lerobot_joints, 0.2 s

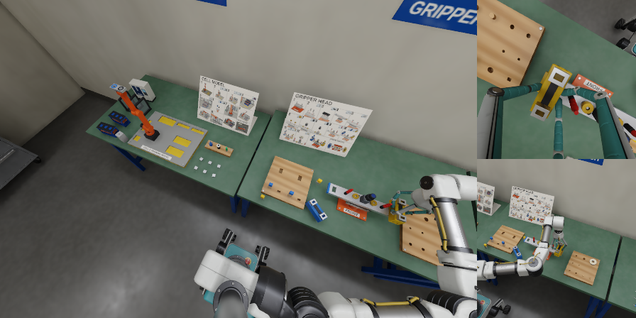R joints 109 69 -98 84 92 -96 -73, 576 -571 131, -1 -4 -100, 4 100 -4, 31, tips 0 -39 198, 12 8 196, -6 9 195. Torso joints 287. Base. Camera 109 19 974, 43 20 -88, 41 -91 0
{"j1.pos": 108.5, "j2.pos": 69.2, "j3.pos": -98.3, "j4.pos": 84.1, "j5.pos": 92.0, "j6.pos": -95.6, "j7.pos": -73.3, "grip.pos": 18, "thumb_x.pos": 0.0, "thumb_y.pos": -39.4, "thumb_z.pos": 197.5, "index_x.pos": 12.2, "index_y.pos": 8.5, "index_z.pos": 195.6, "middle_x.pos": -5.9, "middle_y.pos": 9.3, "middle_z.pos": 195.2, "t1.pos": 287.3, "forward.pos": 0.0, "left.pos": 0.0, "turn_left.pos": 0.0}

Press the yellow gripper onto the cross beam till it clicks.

{"j1.pos": 108.4, "j2.pos": 68.9, "j3.pos": -98.3, "j4.pos": 83.4, "j5.pos": 92.4, "j6.pos": -96.1, "j7.pos": -73.7, "grip.pos": 8, "thumb_x.pos": 0.0, "thumb_y.pos": 4.1, "thumb_z.pos": 185.5, "index_x.pos": -17.7, "index_y.pos": -10.1, "index_z.pos": 179.0, "middle_x.pos": 22.8, "middle_y.pos": -13.3, "middle_z.pos": 176.6, "t1.pos": 286.5, "forward.pos": 0.0, "left.pos": -0.2, "turn_left.pos": 0.0}
